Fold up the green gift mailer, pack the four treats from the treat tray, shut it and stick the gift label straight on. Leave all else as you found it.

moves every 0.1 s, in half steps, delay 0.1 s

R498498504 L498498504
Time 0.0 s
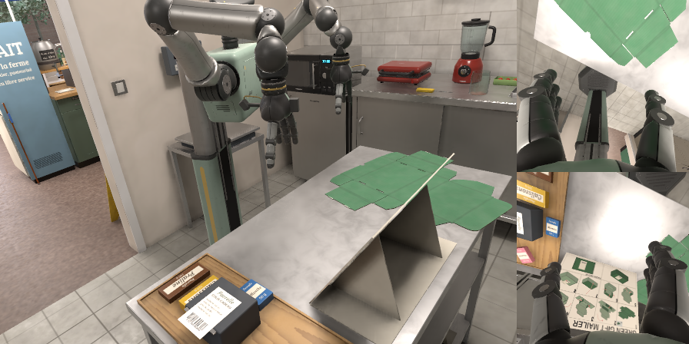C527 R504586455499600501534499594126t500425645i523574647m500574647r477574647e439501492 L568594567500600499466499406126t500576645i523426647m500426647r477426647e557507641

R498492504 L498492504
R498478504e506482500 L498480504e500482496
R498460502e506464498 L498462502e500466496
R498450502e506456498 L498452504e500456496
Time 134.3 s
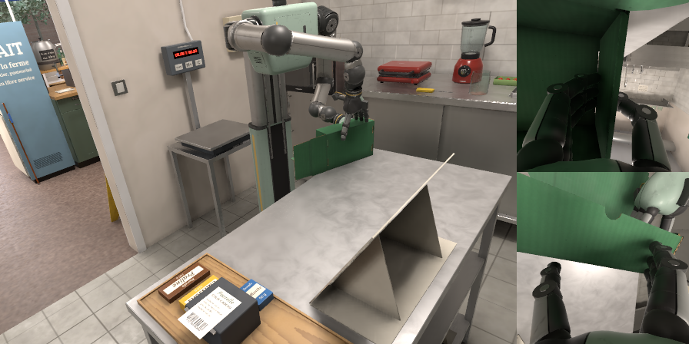C527 R582624584504596526566478572126t500424645i523574646m500574646r477574646e512530550 L606643604560524424578500562008t500512644i523488646m500487646r477485645e579609728

L502498498500496500500
L502498498500496500500
hold
hold
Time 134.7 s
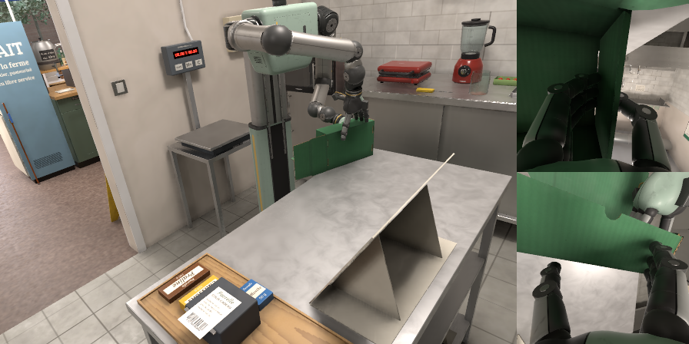C527 R582624584504597526566478572126t500424645i523574646m500574646r477574646e512530550 L606643603563524426576500565008t500512644i523488646m500487646r477485646e577610727

Rr500480506
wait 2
R494498502 Lt500495499m500502500r500502500
R494480504 Lt500491497i500505499m500504499r500504499
R496466504 Lt500491496i500506498m500505498
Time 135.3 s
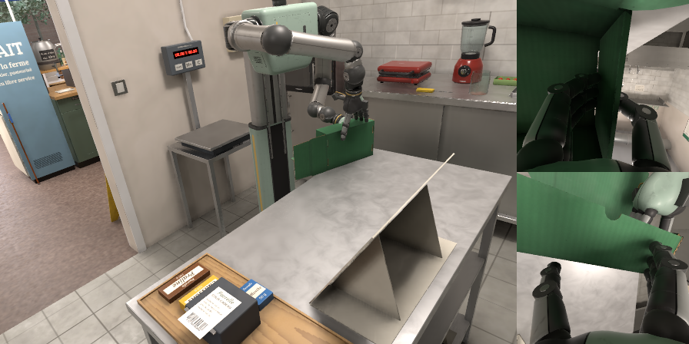C527 R582624584503597526567479571126t500424645i523574646m500574646r477572647e512530550 L606643603563524426576500565007t500512644i523488646m500487646r477485646e577610727

R500462504496496506500r500490503 Lt500491496i500507498m500506498r500506498
R508472514496482500500r500506499
R518486524496470496500r500516496 Lt500491496
R520494526496466496500r500516495 L498500502
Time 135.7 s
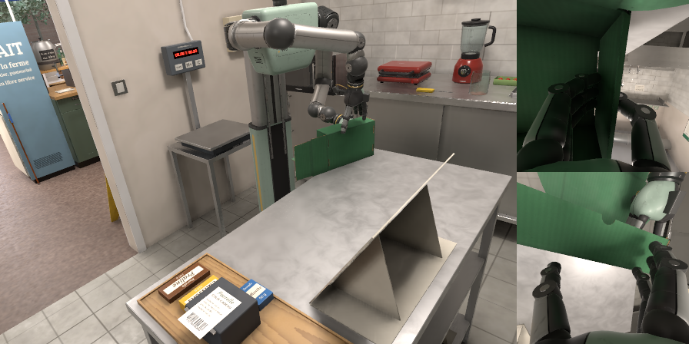C527 R583617586499597523560482578126t500424645i523574646m500574646r477560652e517525552 L606643603563524426576500565006t500511644i523489647m500487646r477486646e577610727

R522496526496464496500r500511496
R522496524496464496500
R520496526496466494500
R518496526496466494500
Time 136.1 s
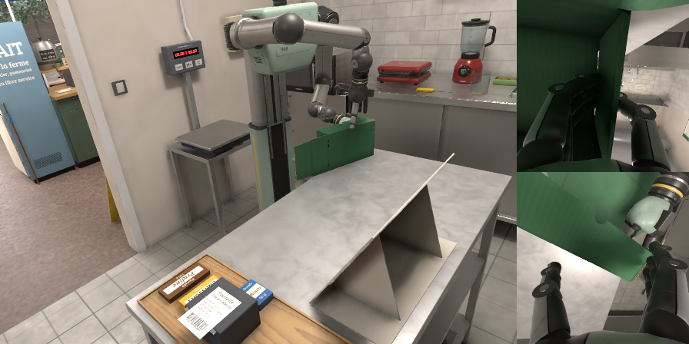C527 R588616590497598520540483590126t500425645i523574646m500574646r477573647e523523556 L606643603563524426576500565006t500511644i523489647m500487646r477486646e577610727

R518496526496464494500
R520498526496464494500e532482526
R520500526496464494500
R520500524496466496500
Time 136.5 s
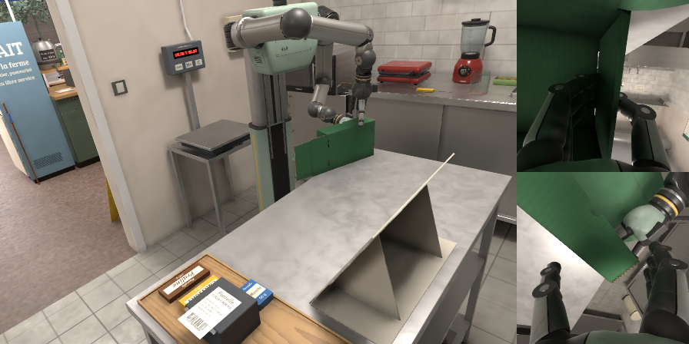C527 R592616596496598517514484598126t500424645i523574646m500574646r477573647e530520561 L606643603563524426576500565006t500511644i523489647m500487646r477486646e577610727

R520500524496466496500
R520498524496466494500
R518498526496466494500
R518500526496466494500
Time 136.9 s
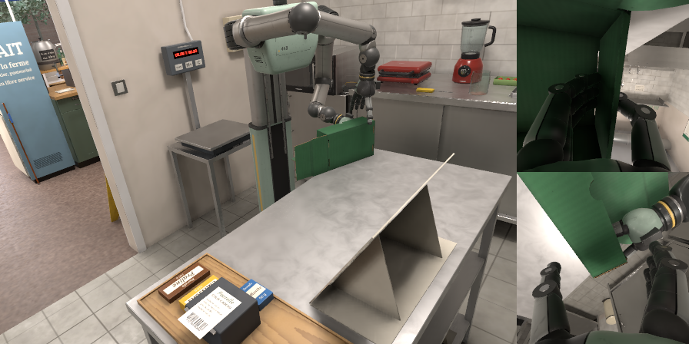C527 R597616601495599513487487598126t500424645i523574646m500574646r477573647e536517567 L606643603563524426576500565006t500511644i523489647m500487646r477486646e577609727

R516500524496466494500
R510498514498480496500
hold
hold
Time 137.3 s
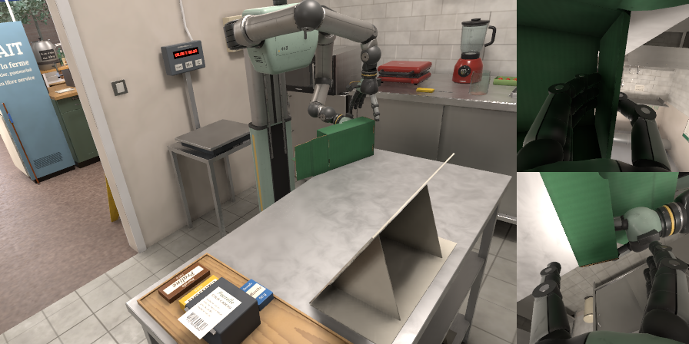C527 R601616605496599510466490593126t500424645i523574646m500574646r477574647e541516572 L606643603563524426576500565006t500511644i523489647m500487646r477486646e577609727

R496500500500500500500
hold
R496498502
hold
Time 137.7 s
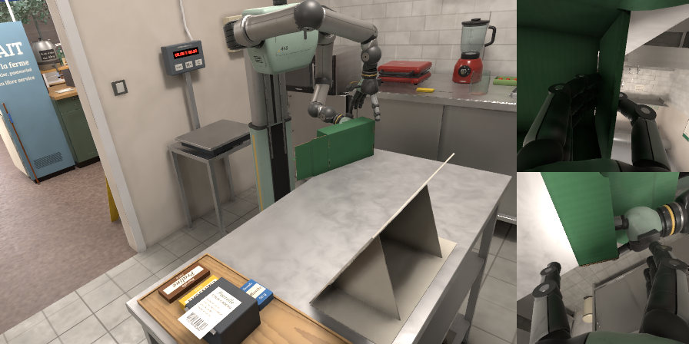C527 R601616605496599510466489593126t500424645i523574646m500574646r477574647e541516572 L606643603563524426576500565006t500511644i523489647m500487646r477486646e577609727

hold
L494498500
hold
hold
hold
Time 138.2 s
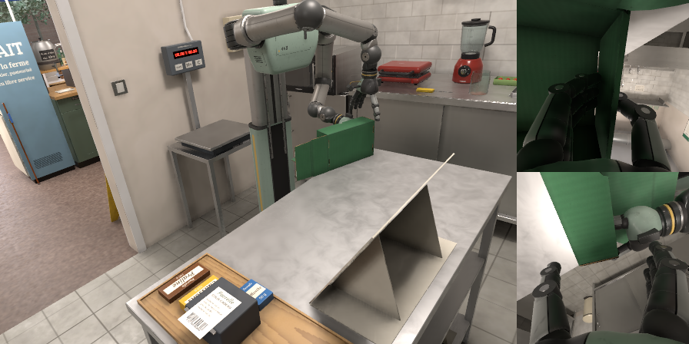C527 R601616605496599510466490593126t500424645i523574646m500574646r477574647e541516572 L606643603563524426576500565006t500511644i523489647m500487646r477486646e577609727

Ri500502499r500502499
Ri500509496r500510495 L498500500
Ri500517491r500514493
Ri500524486r500524486
Ri500519488r500517489
Ri500513490r500513491
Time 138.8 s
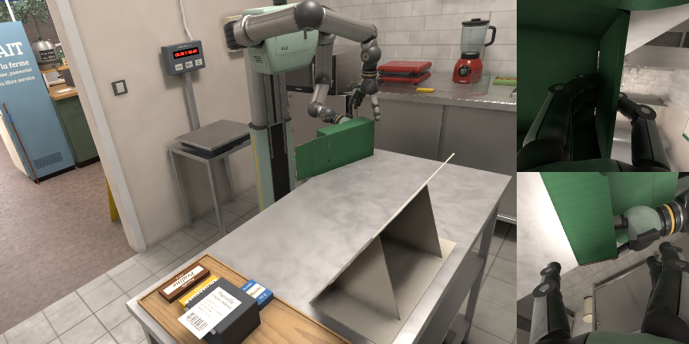C527 R601616605496599510466490593126t500424645i523590639m500574646r477588640e541516572 L606643603563524426576500565006t500511644i523489647m500487646r477486646e577609727

Rr500507494
Li500507497m500504499r500506498
Rr500502498
R498500500t500504500m500496500
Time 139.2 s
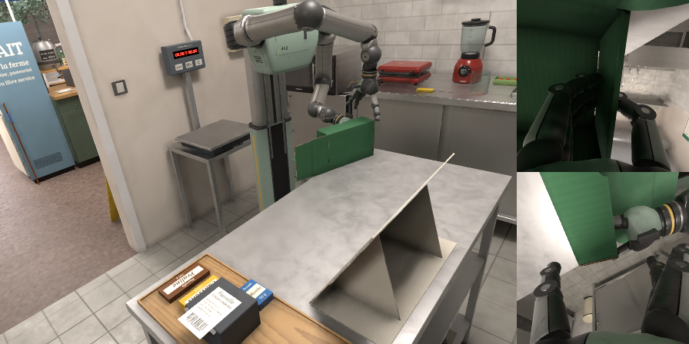C527 R601616605496599510466490593126t500424645i523599632m500574646r477601631e541516572 L606643603563524426576500565006t500511644i523489647m500487646r477486646e577609727

R498500498t500507500m500493500
R496500496t500510500m500490500
R496500496t500510499m500490500
R496502498t500509499m500489500
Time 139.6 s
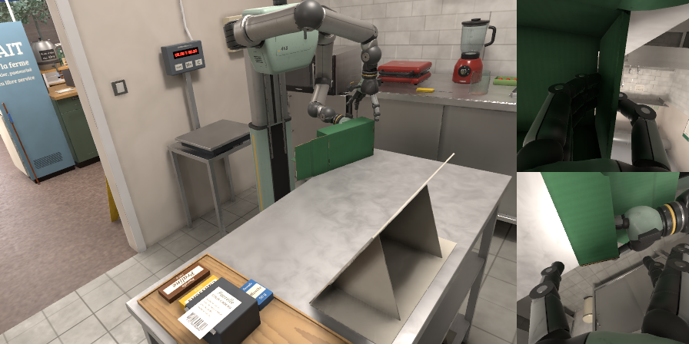C527 R601617605496599510466489593115t500433646i523599632m500565647r477600631e541516572 L606643603563524426576500565006t500511644i523489646m500487646r477486646e577609727

R498502498t500508500m500496500
R498500496t500506500m500496500
R498500496t500500501m500495501r500502498
R498500496t500508502i500501499m500478501r500500499
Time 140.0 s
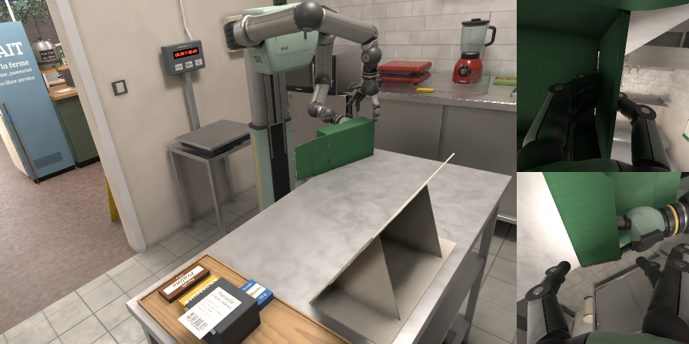C527 R601617604496599510466489593099t500441645i523599632m500558647r477600631e541516572 L606643603563524426576500565006t500511644i523489646m500487646r477486646e577609727

R496500498t500498500i500504497m500499500r500502498
R496506498t500501499m500503499
R496516500t500501499r500503498
R498522500t500502499
